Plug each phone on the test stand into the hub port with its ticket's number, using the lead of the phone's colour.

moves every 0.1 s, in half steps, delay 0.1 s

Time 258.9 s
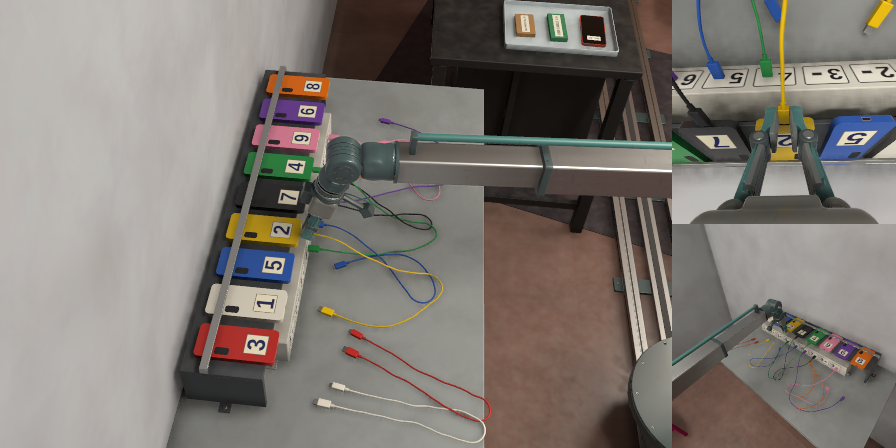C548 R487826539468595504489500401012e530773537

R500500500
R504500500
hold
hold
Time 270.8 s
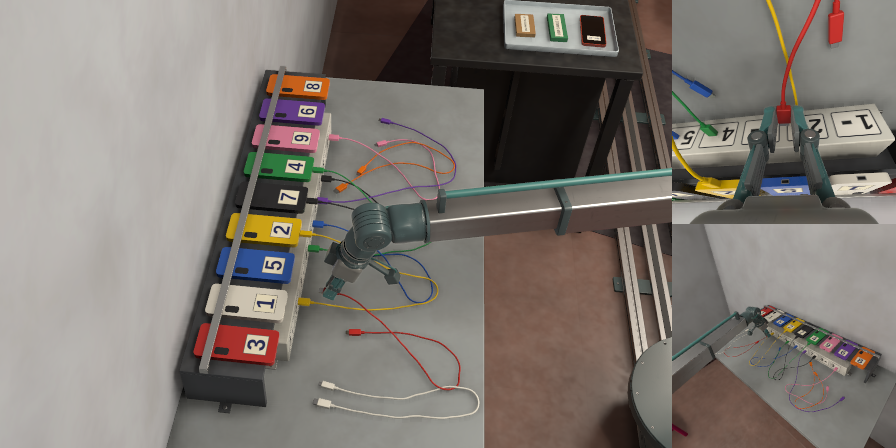C548 R499839513467594506481500402015e544785510

R469526575
R480530551502492500500
R489524525
hold
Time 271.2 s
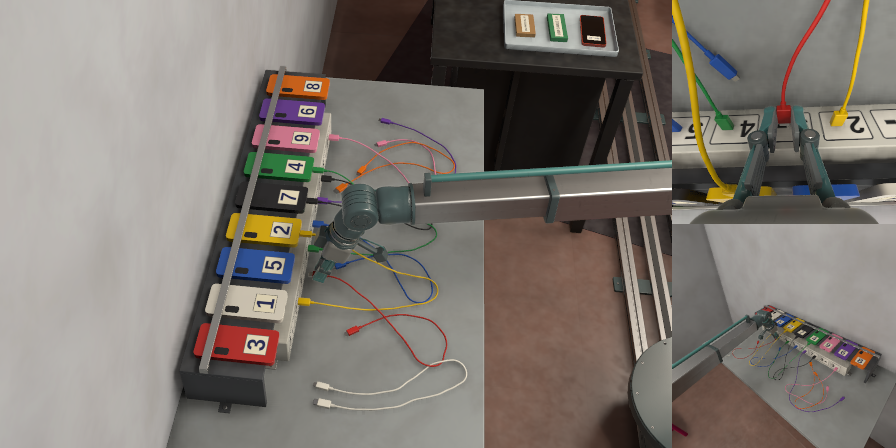C548 R494844525466594504489500401015e538789524

hold
hold
hold
hold
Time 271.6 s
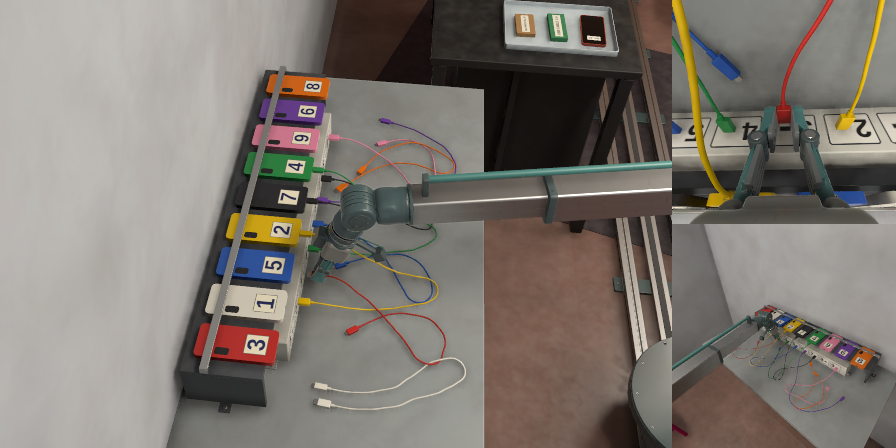C548 R493845526466594504490501401015e538790525

hold
R494500500
R488500501
R484500503
R484500503
R482500503
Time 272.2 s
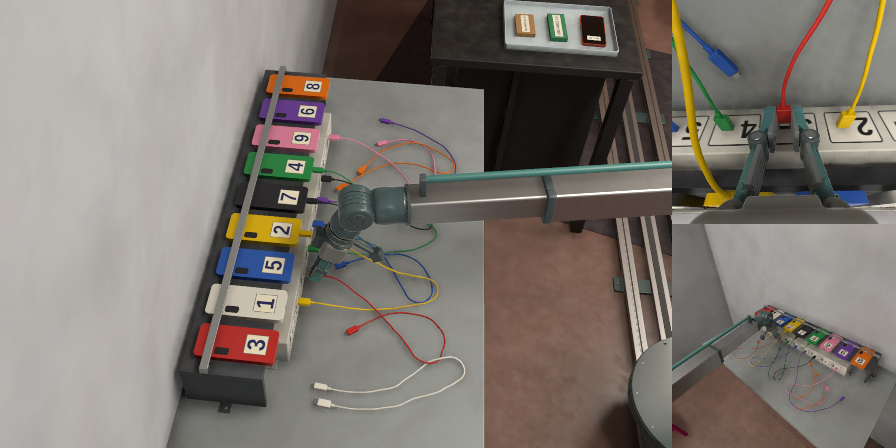C548 R492845526466594504490501401015e536790525

R478500501
R474500503
R470500503
R472500503
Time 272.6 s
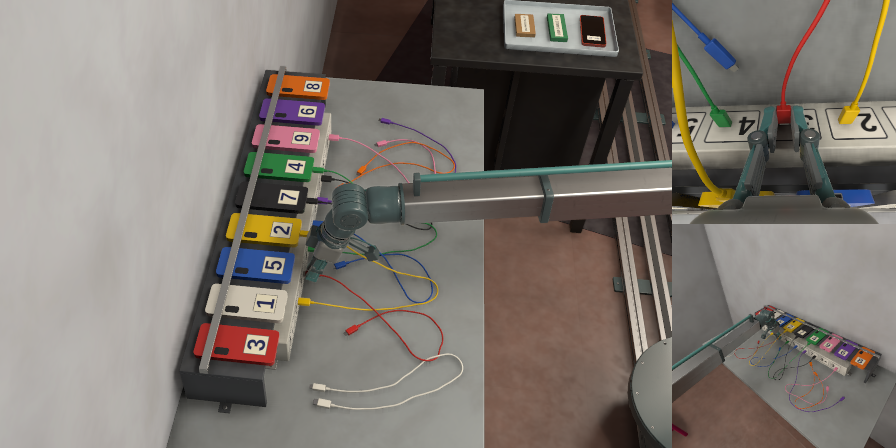C548 R489845526467594504490501401015e533790525

hold
R492500500
R502500500
R504500500
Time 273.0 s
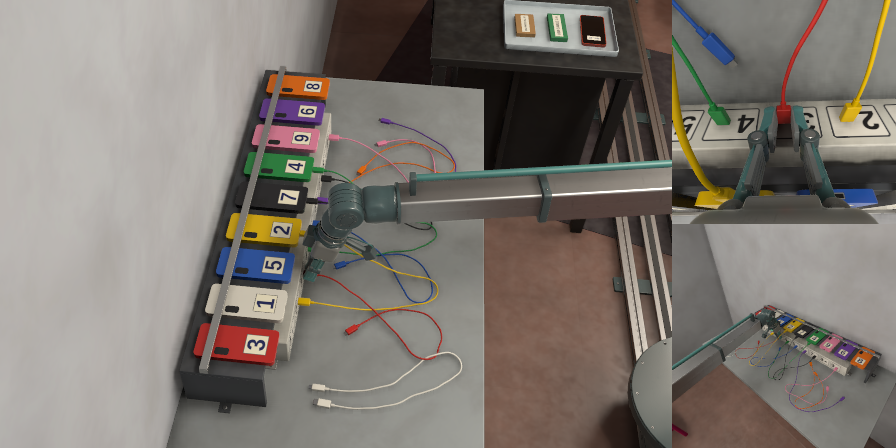C548 R488845526468595504489501401015e532790526

hold
hold
R504500500500500500510
hold
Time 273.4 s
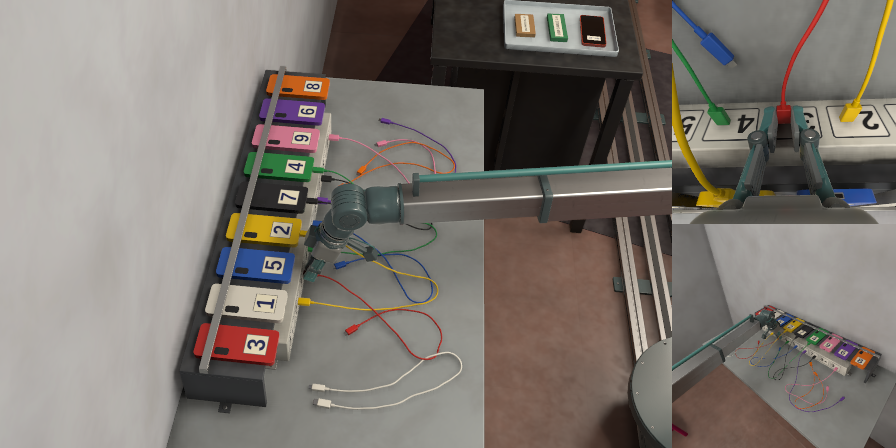C548 R489845526465594504490500401015e533790526

hold
hold
R500500500
hold
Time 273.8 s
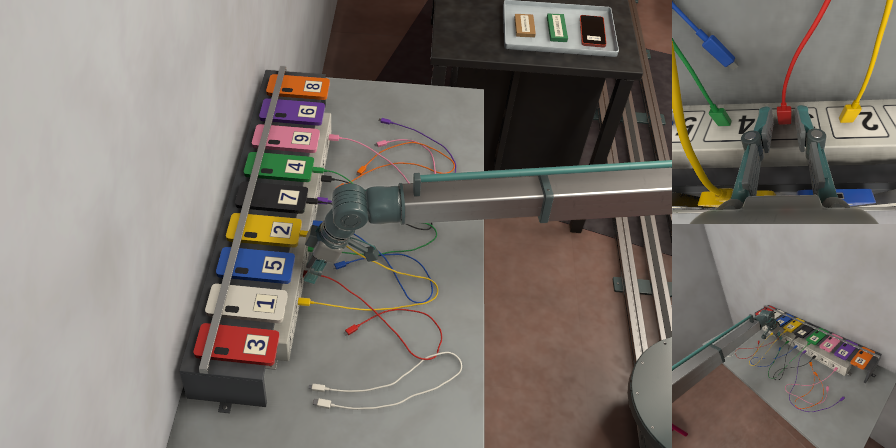C548 R489845526465594504490500401025e534790526

R508488500500498500500
R522466497500492500500
R536452496498480500500
R546454496498468502500
R550468498500460502500
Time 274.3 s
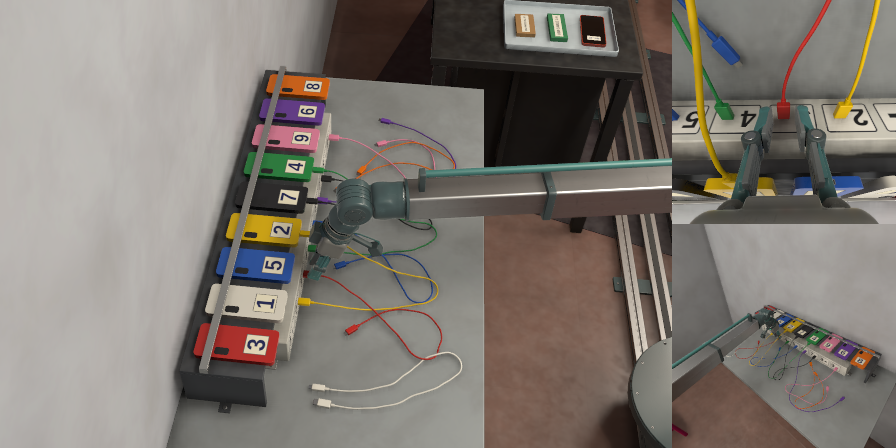C548 R492840526465594502494500400025e537786526

R552482498500456504500
R554494500500454504500
R556504499498454502500
R552518500500462502500
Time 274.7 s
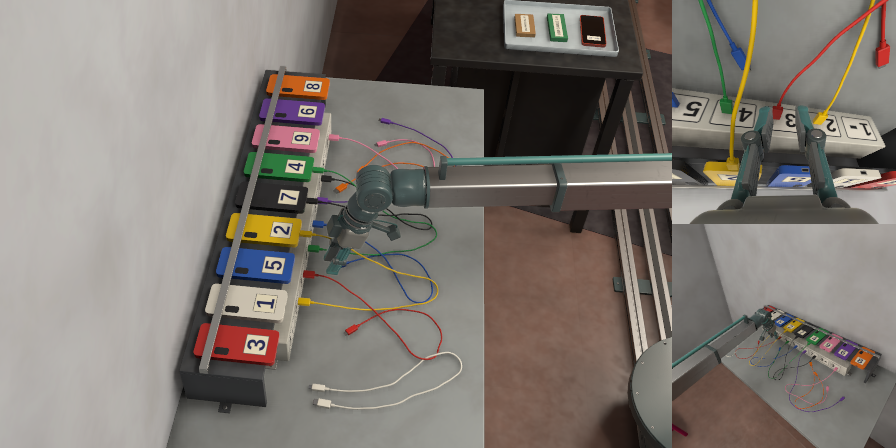C548 R501836525464593493520500402025e546783530

R542532498500472502500
R528536499500484500500
hold
hold
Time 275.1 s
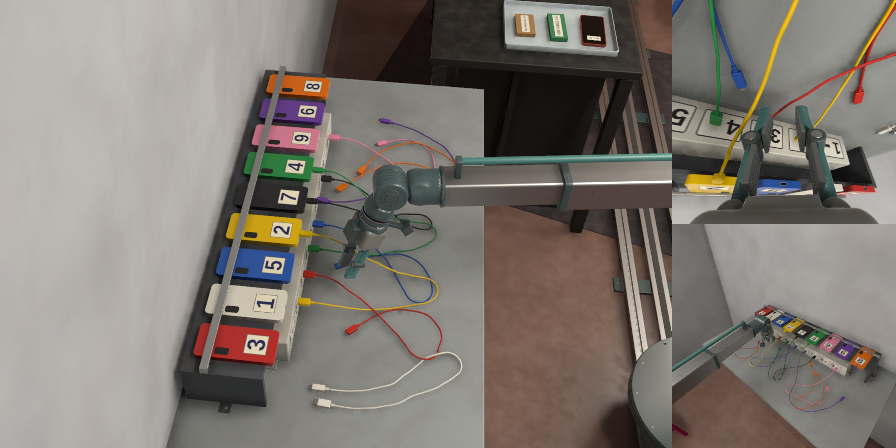C548 R509840525465593486538500408025e554787534

hold
R500500500500500500500
hold
R500512504500500500494
R501532514
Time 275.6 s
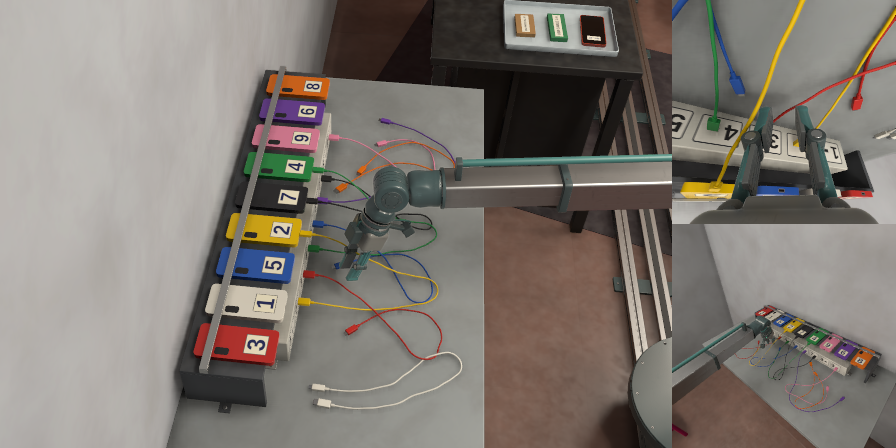C548 R509842525466593485539500408025e554788534

R495544528
R490540546
R484526553
R484514551500498500500
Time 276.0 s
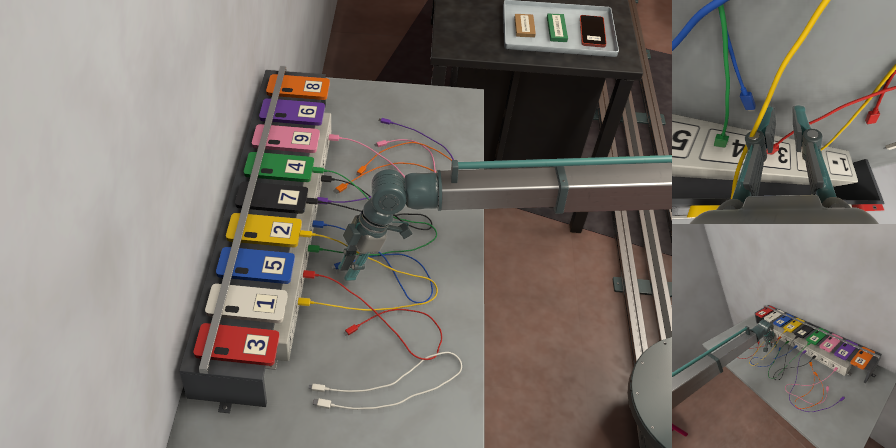C548 R508848531466593485539500408019e553793538

R486508541
R488504537
R491508528
R495516518
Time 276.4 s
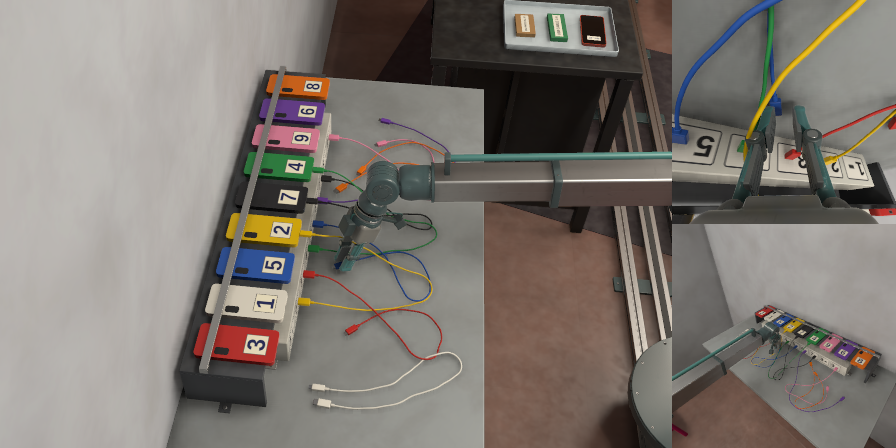C548 R506850538466593485540500408019e551795545

R498518508
hold
hold
hold
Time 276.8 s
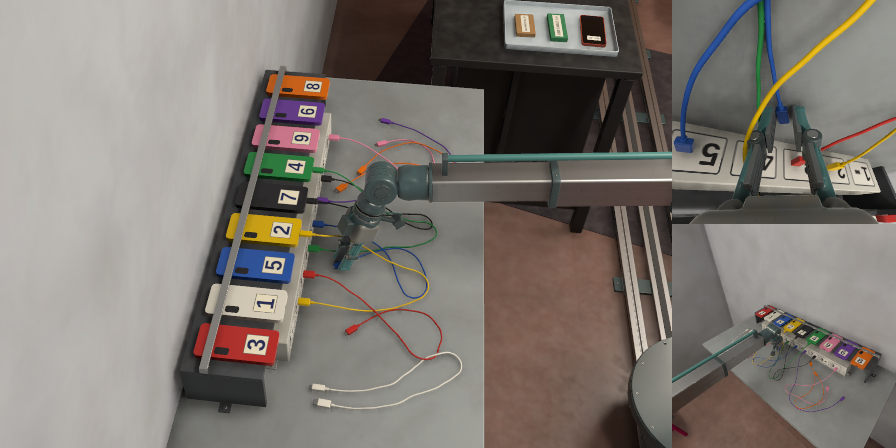C548 R506852540466593485540500408019e550797547

R500500500500500500481
hold
hold
hold
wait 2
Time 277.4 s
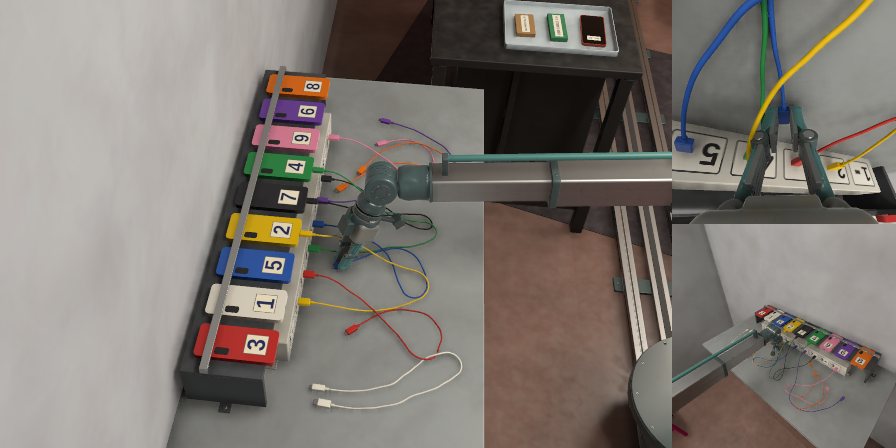C548 R506852540466593485540500408012e550797547

hold
hold
R524494497500502500500
R546486496500504500500
R552468496500508500500
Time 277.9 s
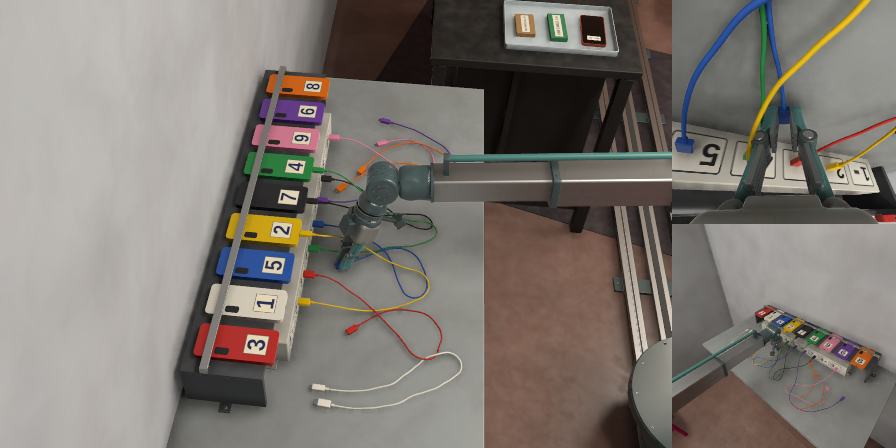C548 R507852540466593485540500408012e551797547

R540448496500512500500
R522422497500520500500
R508402498500526500500
R498398494500528500500
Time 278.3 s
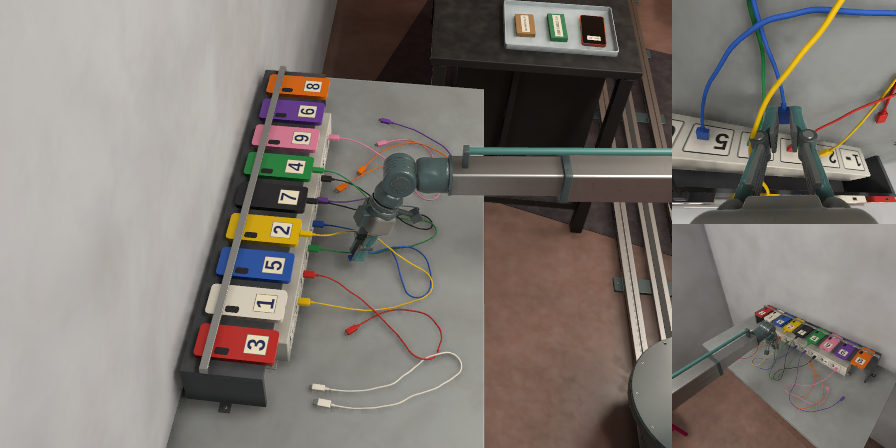C548 R514842539465593488531500405012e559790545

R487410489500528500500
R467436469500528500500
R448460450500530500500
R431484431500532500500
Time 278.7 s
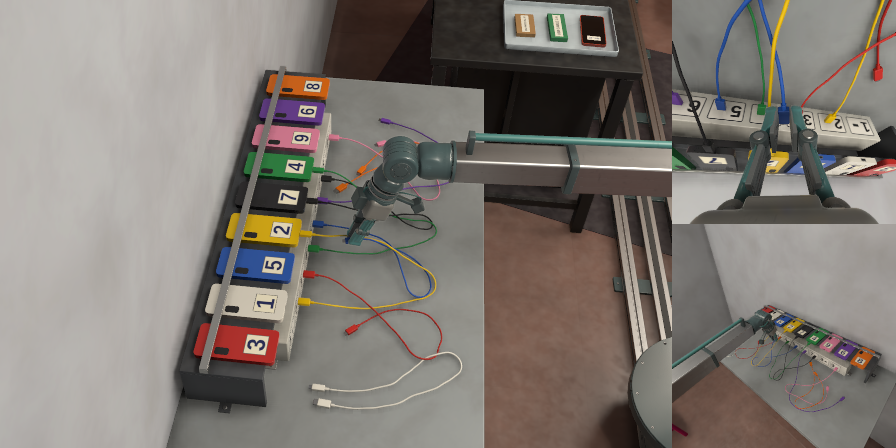C548 R511827536463593495514500401012e558776540

R420496422500532500500
R418500420500530500500
R420500422500526500500
R435500433
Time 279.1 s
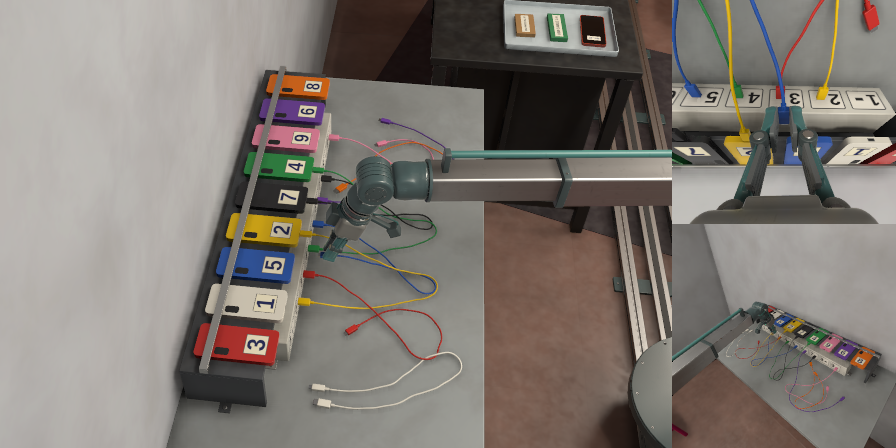C548 R497826523463593502495500400012e545774525

R452500450500508500500
R473500471
hold
hold
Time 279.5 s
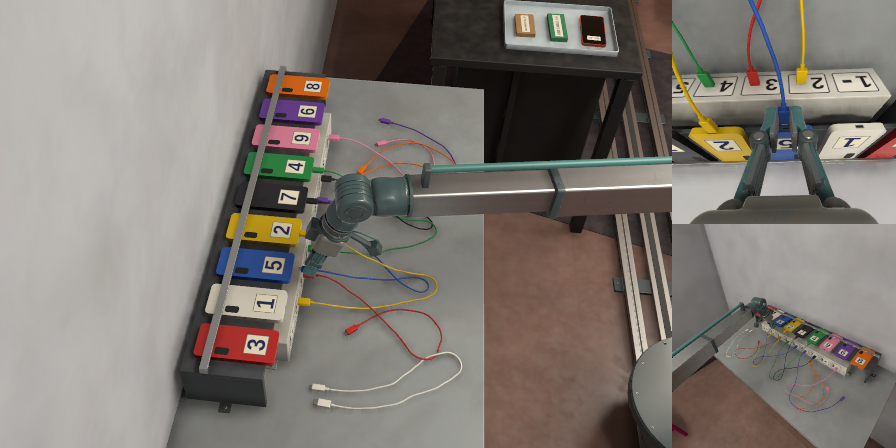C548 R489826514463593504490500401012e535774515

hold
R494500500
R488500501
R484500501
R484500503
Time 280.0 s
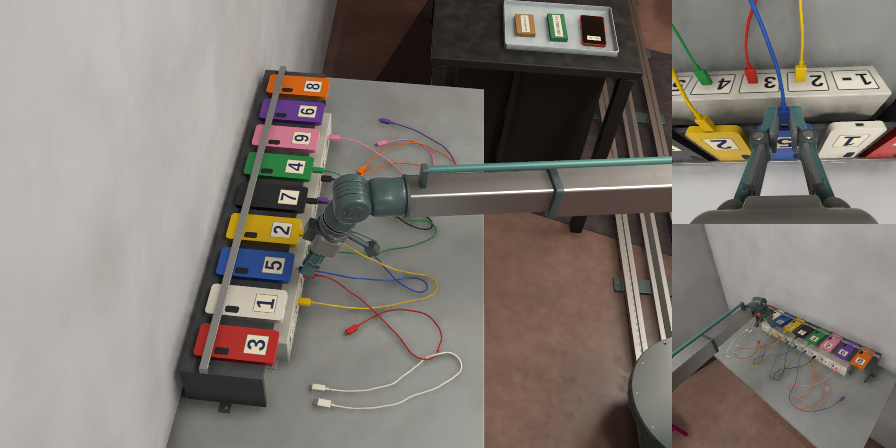C548 R488826514463593504490500401012e534774515

R482500503
R478500503
R474500503
R472500503500502502500
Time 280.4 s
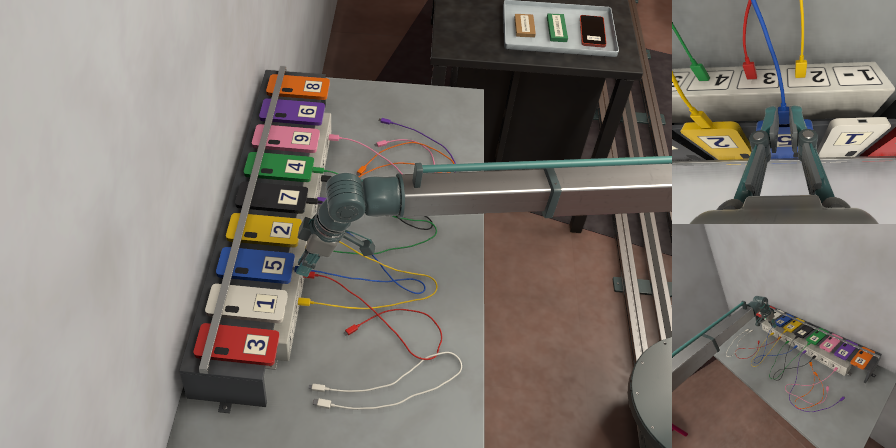C548 R486825514464593504490500401012e531773515

R476500503
hold
R490500500500500506500
R500500500
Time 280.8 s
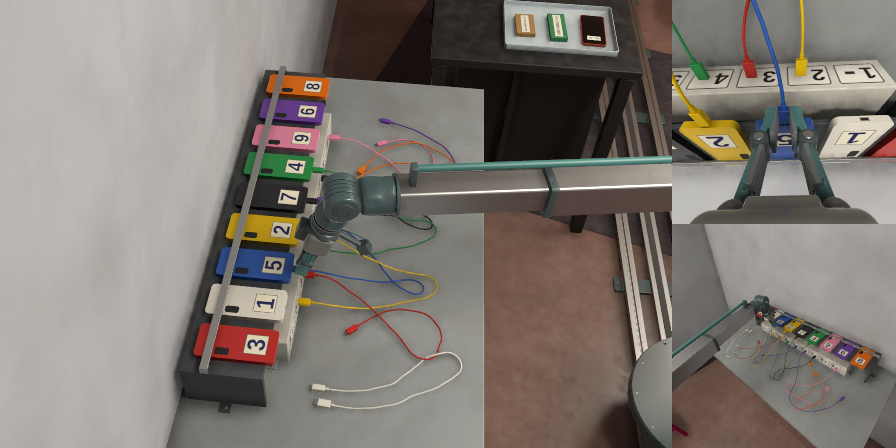C548 R485825515466594504489500401012e529773515

R502500500
R502500500
hold
hold
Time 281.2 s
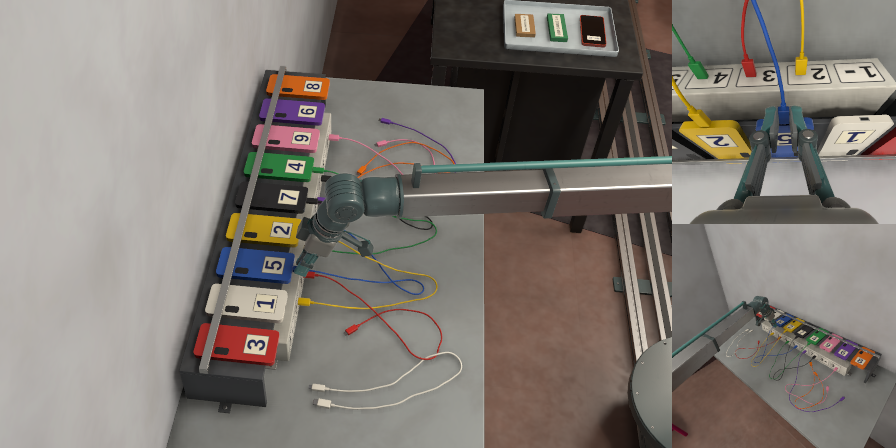C548 R485826515463593504489500401012e531774515

hold
hold
R504498500
hold
hold
R504498500500500500513
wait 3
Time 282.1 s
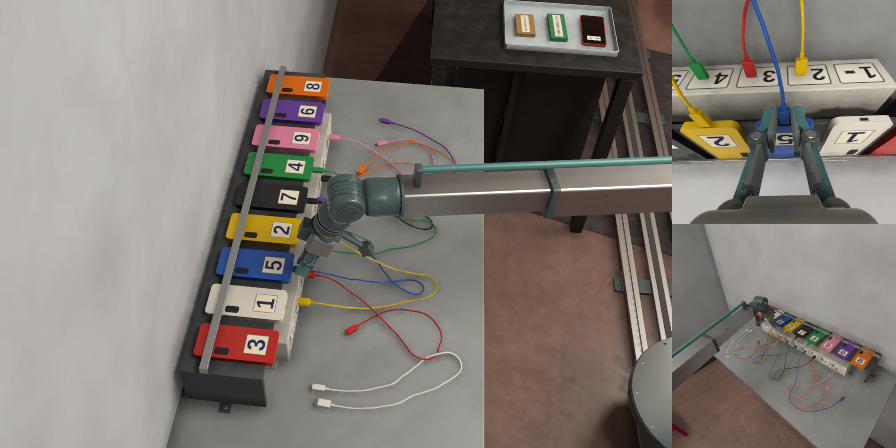C548 R486825515463593504489500401020e531773515

R504494498
R516478493
R525468471
R529470439500502498500
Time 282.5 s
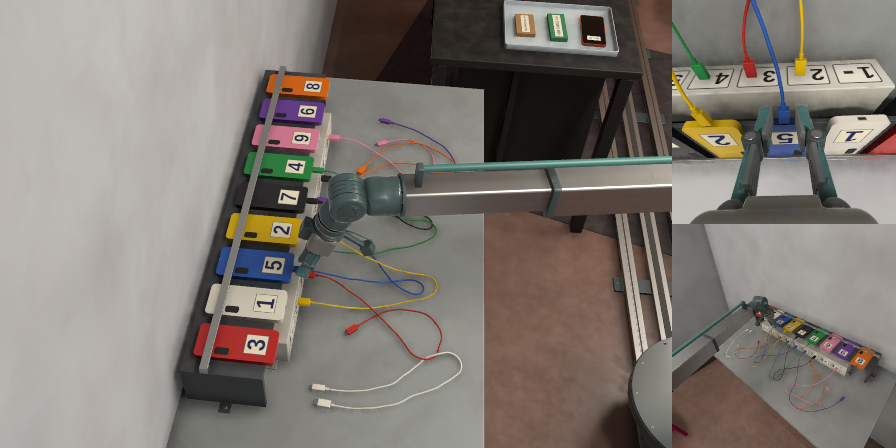C548 R486824514463593504489500401025e532772515

R528480405500504498500
R527492383500506498500
R524498373500506498500
R524500371500506498500
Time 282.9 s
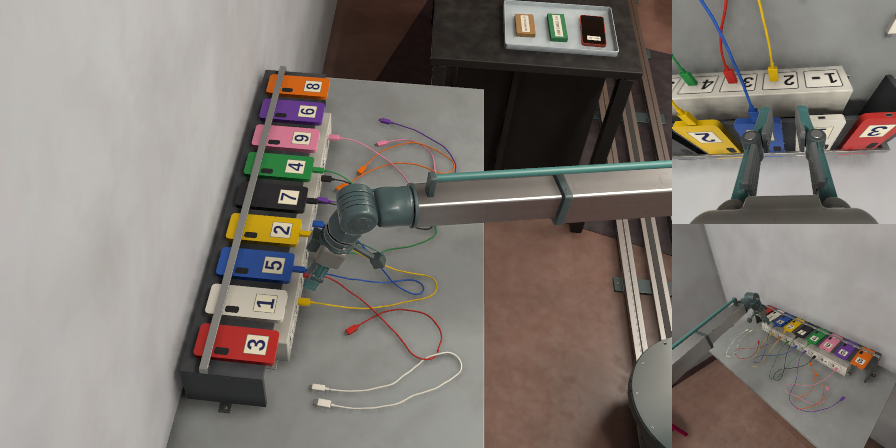C548 R491820500464593505487500401025e537769502

R522500369500508498500
R522500371500508498500
R520504377500508498500
R519514387
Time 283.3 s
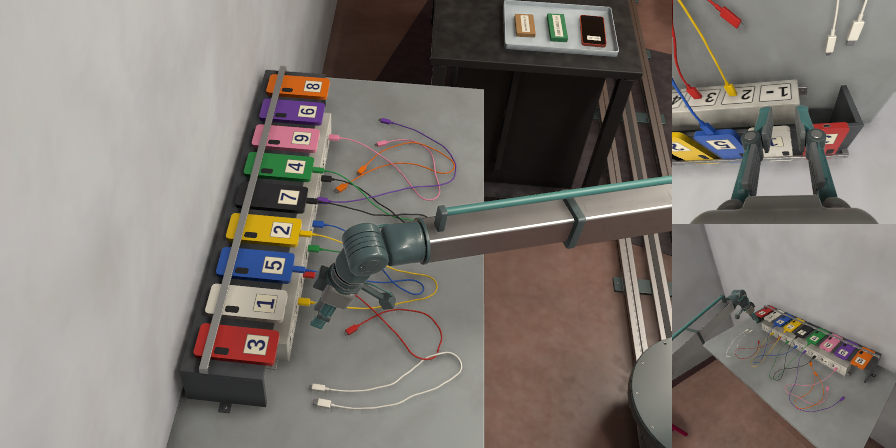C548 R495820477465593506483500401025e539768480

R516528401498506498500
R514542415
R511558433500504500500
R508574452500504500500
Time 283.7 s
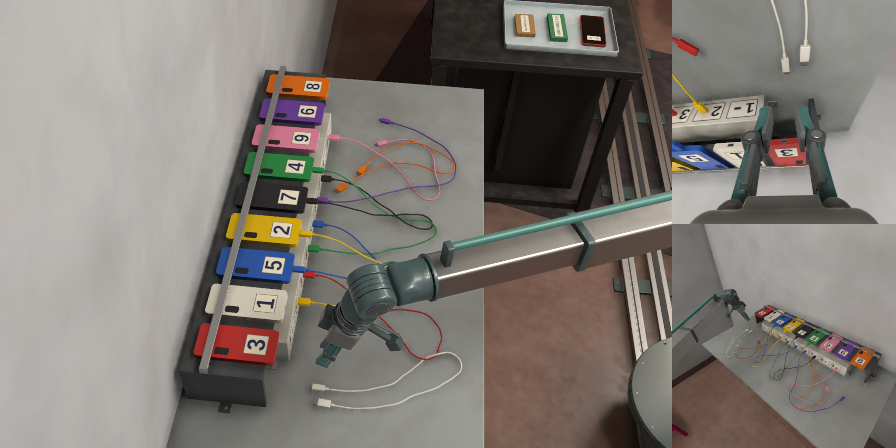C548 R498824459466594507479500402025e541772463

R505582470
R501576482
R502554492
R502530498
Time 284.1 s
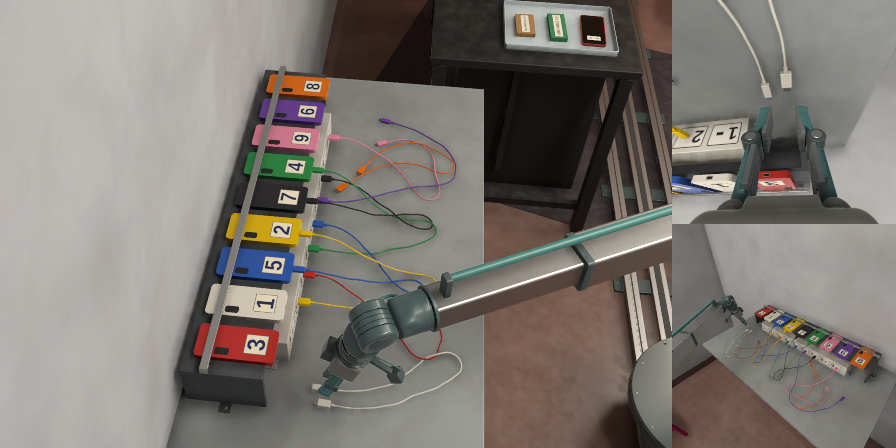C548 R499837452466594508477500403025e542784457

hold
hold
hold
hold
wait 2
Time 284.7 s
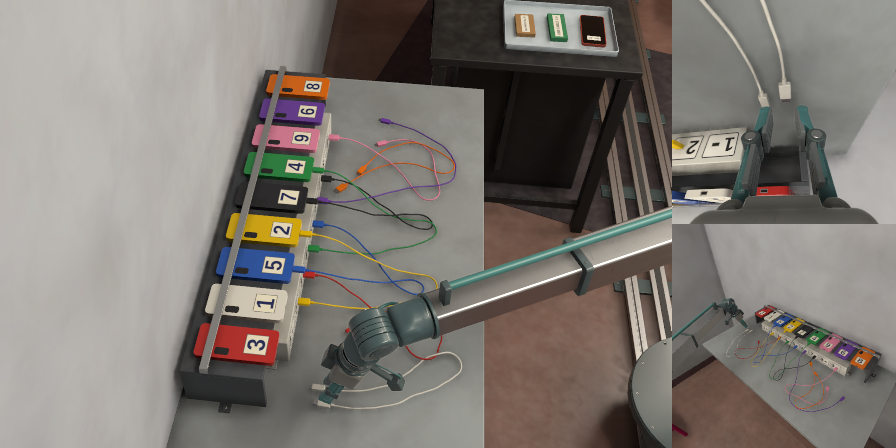C548 R500841452466594508478500403025e542787456

R498500500
hold
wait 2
R496524500500498500500
R494546500500494500500
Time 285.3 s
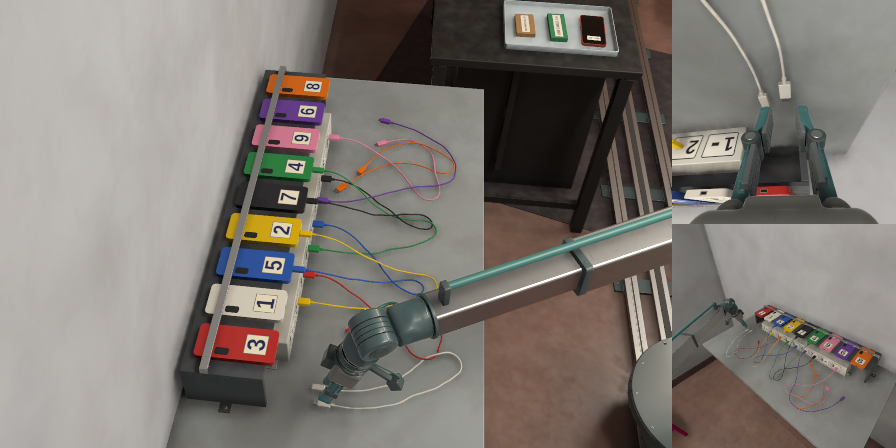C548 R499841452466594508478500403025e542787456

R494560500
R496554500
R498534500500498500500
R500520500
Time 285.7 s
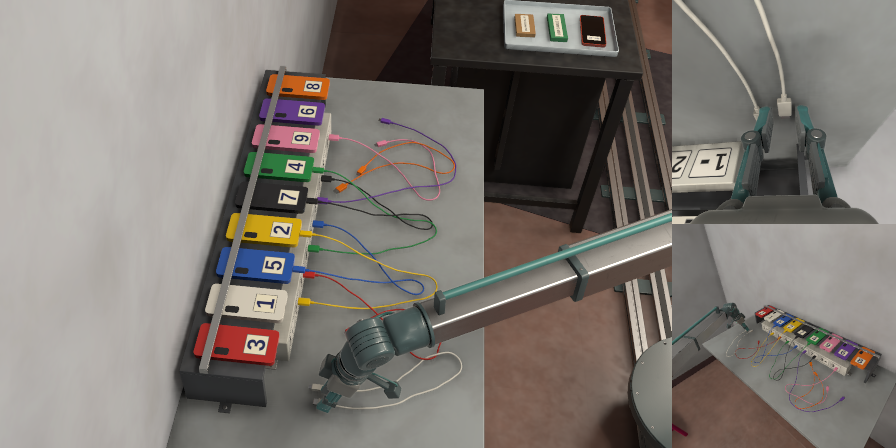C548 R498850452466594507480500402025e541795457

hold
hold
R500500500500500500475
hold
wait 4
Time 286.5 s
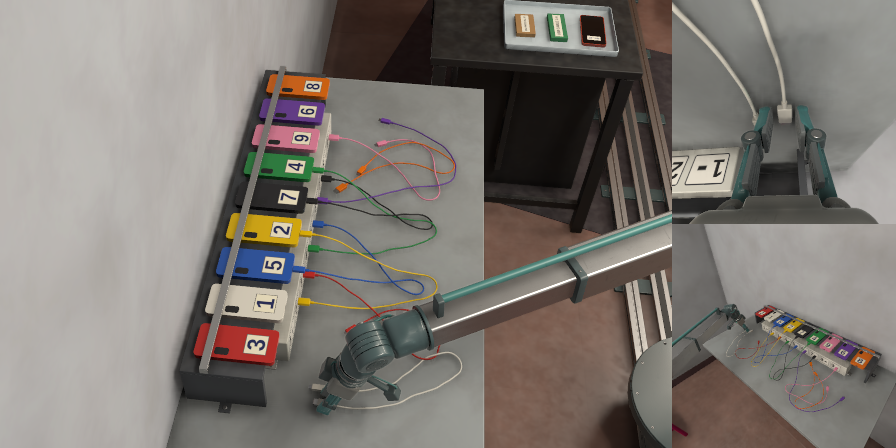C548 R498852452466594507481500402025e541797457

hold
hold
hold
hold
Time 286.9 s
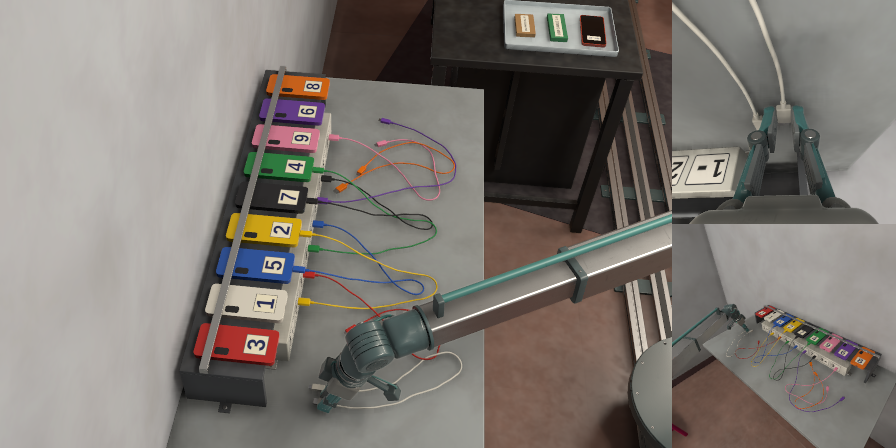C548 R498852452466594507481500402015e541797457

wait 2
R498478506
R497454512
R493440528500498500500
R490444544500496500500
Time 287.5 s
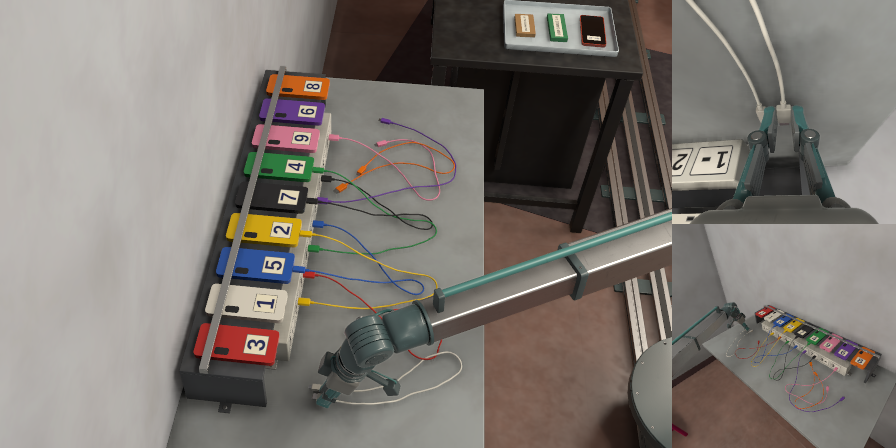C548 R498847453466594507481500402015e541794458

R483456567500494500500
R480468585500494500500
R475482601500492498500
R473492609500492500500
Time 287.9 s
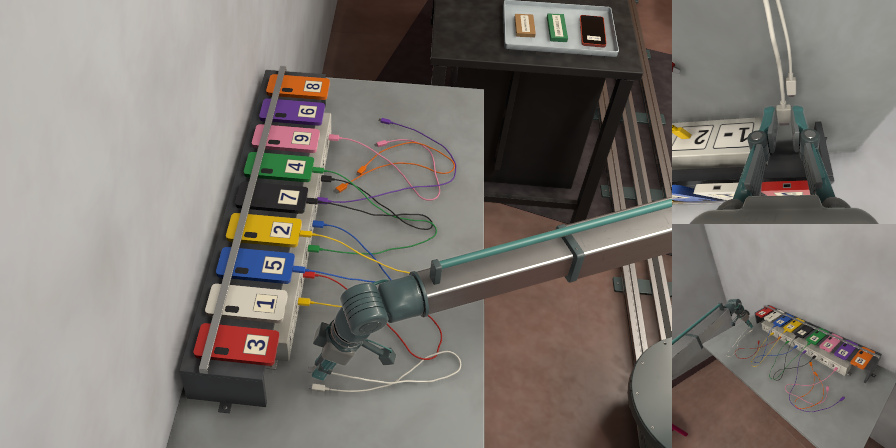C548 R495840465466594506484500401015e539786468

R471504611500492500500
R475514605500494500500
R480526581500496500500
R486530555
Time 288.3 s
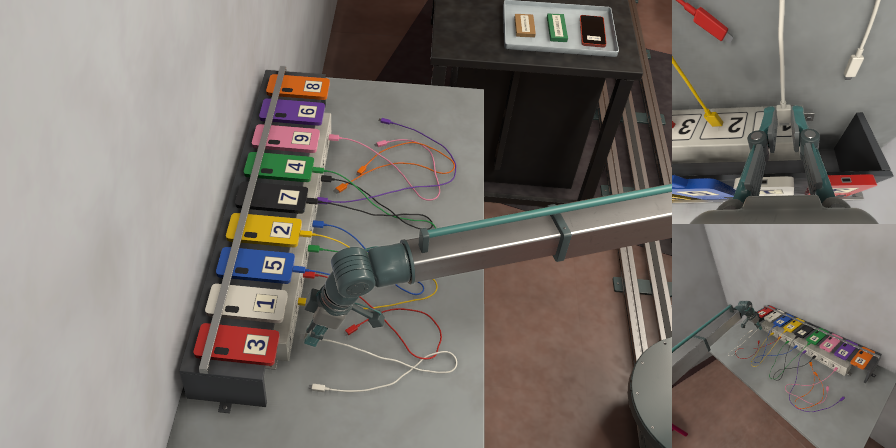C548 R490841484466594504489500401015e534786486

R493524528
hold
hold
hold
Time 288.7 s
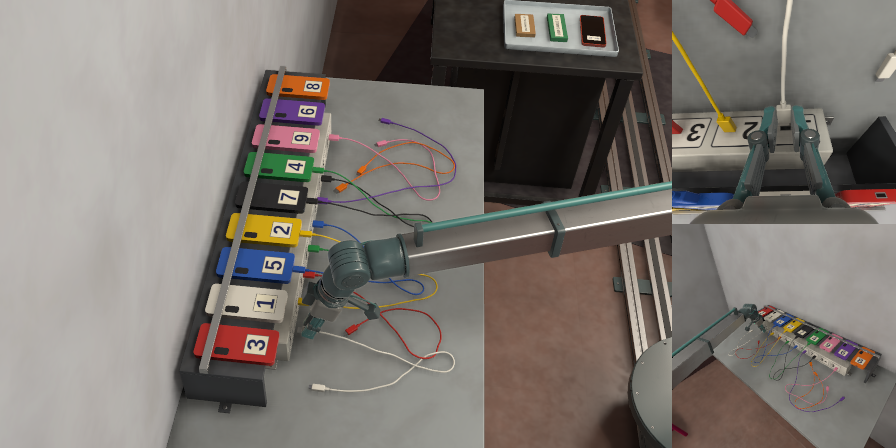C548 R489844489466594504489500401015e533790492

R494500498
R488502499
R484502499
R482500501
R480500501
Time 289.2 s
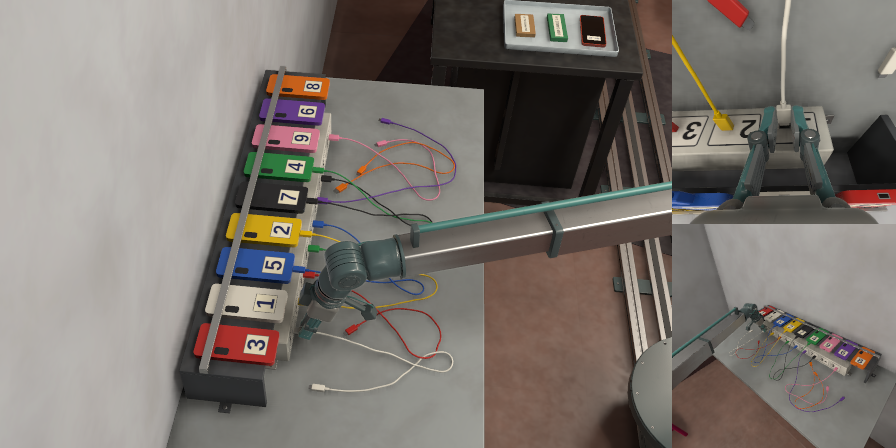C548 R487845489466594504489500401015e531790492

R478498503
R472500503
R466500504
hold
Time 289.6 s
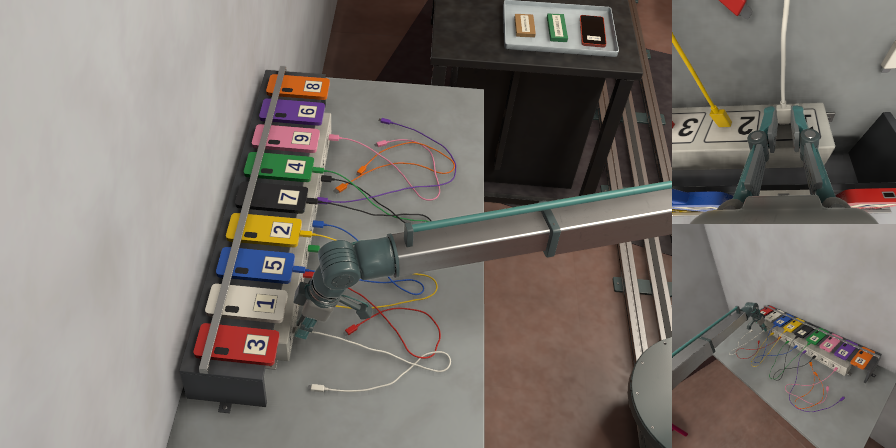C548 R485845489468595504489500401015e528790492

hold
R490500500
R500502500
R502500500
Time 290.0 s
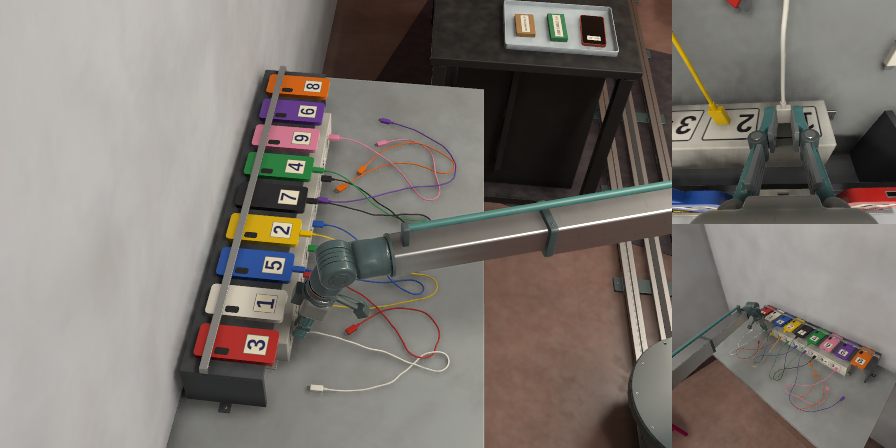C548 R484845489468595504489500401015e526790492

R502500500
R502500500
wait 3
R502500500500500500510
hold
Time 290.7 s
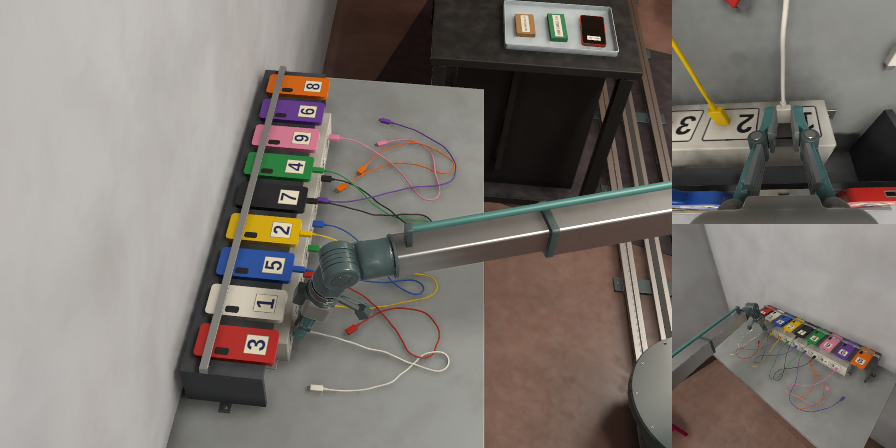C548 R484845489466594504489500401015e528790492

hold
hold
R502496500
R512482493
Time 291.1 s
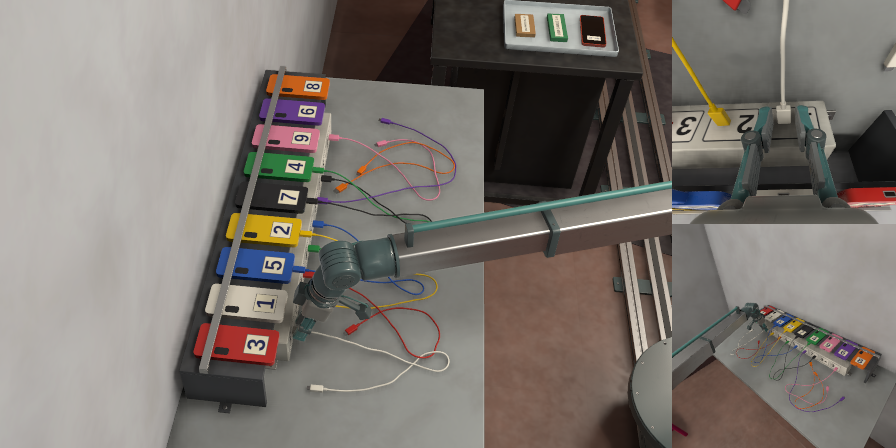C548 R485845489466594504489500401025e529790492

R521466483500498500500
R530462451
R532468418500496500500
R531482388500496500500
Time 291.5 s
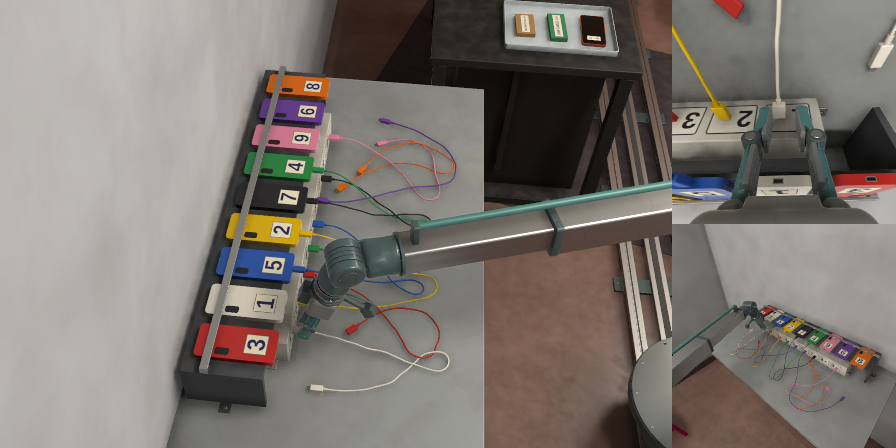C548 R488840486466594503490500401025e531786490

R527490381500494500500
R521496391
R516498415
R510500452
